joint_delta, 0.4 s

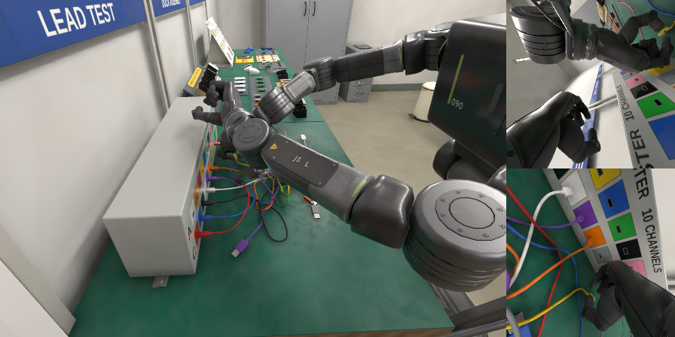R joints 76 28 -80 90 29 -85 45, 607 -165 11, 5 -43 -90, 99 13 0, 6, tips 18 32 106, 18 62 108, 7 44 74, -10 40 66, -22 39 60. L joints 79 21 -77 73 13 15 -20, 677 -80 214, 89 -45 2, 44 87 -22, 9, tips 17 -29 106, 18 -64 108, 6 -43 75, -10 -40 66, -21 -39 59. Torso joints 221. Base. Camera 569 512 431, -2 -83 -56, -100 4 -2

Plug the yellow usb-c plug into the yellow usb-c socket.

R491498497492491511503501t500500500i500500499m500500500r500500500l500500500 L500500500500500500500499t500500500i500500500m500500500r500500501l501500499 B500500500
